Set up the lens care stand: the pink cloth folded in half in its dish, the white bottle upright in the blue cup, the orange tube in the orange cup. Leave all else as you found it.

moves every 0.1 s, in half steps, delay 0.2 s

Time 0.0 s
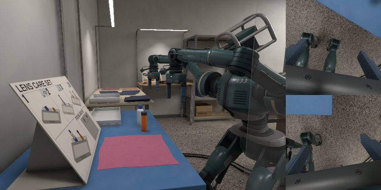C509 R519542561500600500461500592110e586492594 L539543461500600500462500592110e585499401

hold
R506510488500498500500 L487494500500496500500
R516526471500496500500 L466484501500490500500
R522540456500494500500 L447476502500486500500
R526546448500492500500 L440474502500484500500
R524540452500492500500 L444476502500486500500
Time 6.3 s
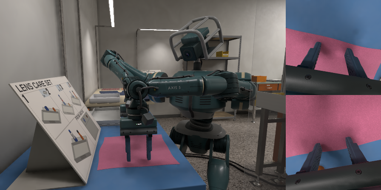C509 R488577428501600493401500489052e453493492 L494577377501600491401500489051e568520396

L500508500
hold
hold
R500510500502500499490 L500508500500500500490
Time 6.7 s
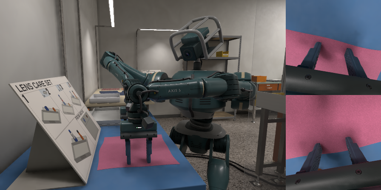C509 R488577428500600493401500489052e453493492 L494577377501600491401500489051e568521396

R500510500502500499490 L500508500500500500490
R500510500500500500490 L500508500500500500490
R498510501500500500490 L497508500502500499490
R498510501500500500490 L497508500502500499490
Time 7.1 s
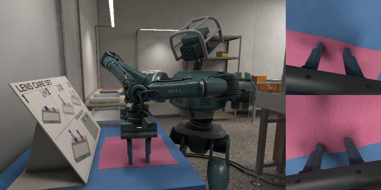C509 R489577428500600493401500488042e453493491 L495577377501600491401500488042e568520395

R496510501502500499490 L497508500500500500490
R497510500502500499490 L500508500500500500490
R498510501500500500490 L500508500500500500490
R500510500500500500490 L499508498500500500490
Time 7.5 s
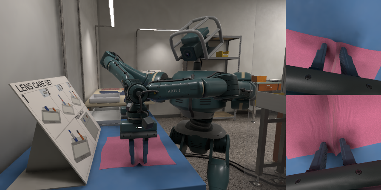C509 R488577428501600493401500488023e453493491 L495577377501600491401500488022e568521395

R498510501502500499492 L499508498499500498492
R497510500502500499493 L499508498499500498493
R498510501
L502508499502500499500
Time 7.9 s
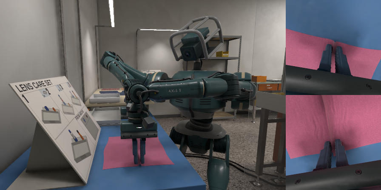C509 R488577428501600493401500488006e453493491 L494577377501600490401500488005e568520396

hold
hold
hold
hold
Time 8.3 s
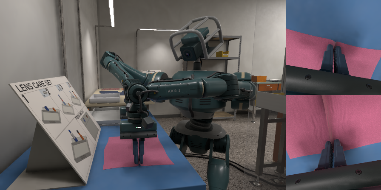C509 R488577428500600493401500488006e453493491 L494577377501600491401500488004e568521396

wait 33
R498506501 L502506499
R498500501 L502500499
R500490500500500500495 L502490499
R500478500 L500476500500500500495
R500476500 L500474500
R500486500 L500486500
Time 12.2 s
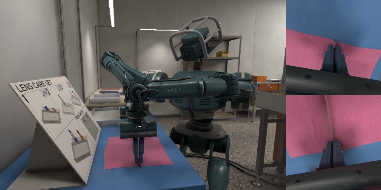C509 R488574428500600493401500488002e453492492 L495574377501600491401500488002e568520396

L500498500
hold
hold
hold
hold
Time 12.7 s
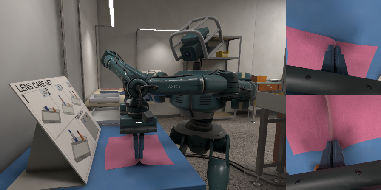C509 R488573428501600493401500488002e454492493 L495573377501600491401500488002e568519396

R492466506500494500500 L504466509500494500500
R484430515500488500500 L507428520500486500500e506454508
R480408520500482500500 L510402527500482500500e505442514
R475402521500480500500 L511396529500480500500e505444516
R473400520500476500500 L514396532500476500500e506446518
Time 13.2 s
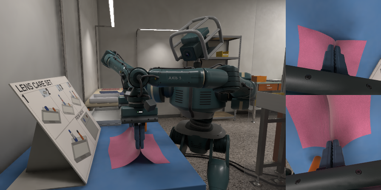C509 R486560431501600493402500480002e453491501 L496560380502600491402500480002e569511397

R471404521500474500500 L516404535500472500500e507448520
R474428519503476500500 L515428534500474500500
R478456514503480500500 L513456525502480499500
R488480507500488500500 L507480512
